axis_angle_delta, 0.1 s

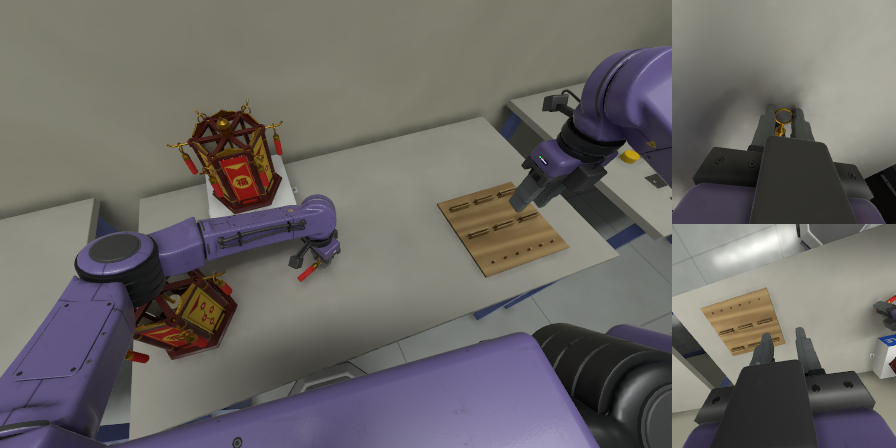R 330 -420 322, 0 0 -100, 0 100 0, 33. L 451 -59 18, 0 -1 -100, -86 -51 0, 26. Base. Head -14 57. Camera 118 -17 714, 52 -13 -84, -24 -97 0

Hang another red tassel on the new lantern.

right position: 0.0 0.0 0.0
left position: 0.2 1.2 2.8; rotation: 0.03 0.01 -1.00 0.5; gripper: 0.0
base: 0.0 0.0 0.0
head: 0.1 0.0
